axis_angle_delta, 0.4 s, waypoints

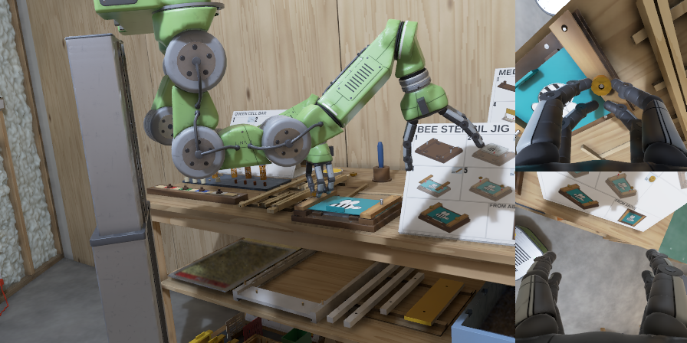R 579 -197 247, 34 0 -94, 83 -47 30, 126, tips 18 -74 147, 18 74 147, -18 74 147, -18 -74 147. L 444 288 67, 0 0 -100, -12 99 0, 24, tips 19 20 147, 18 -20 147, -18 -11 144, -18 12 144. Base. Camera 32 -1184 461, 14 97 -20, 98 -17 -10

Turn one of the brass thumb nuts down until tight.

right position: 0.0 0.0 0.0; thumb: 0.0 0.0 0.0; index: 0.0 0.0 0.0; middle: 0.0 0.0 0.0; ring: 0.0 0.0 0.0
left position: -0.4 -1.4 -0.1; rotation: 0.00 0.00 -1.00 53.1; gripper: 0.8; thumb: -0.1 -1.2 -0.4; index: 0.0 1.6 -0.6; middle: 0.0 0.7 -0.3; ring: 0.0 -0.6 -0.3
base: 0.0 0.0 0.0
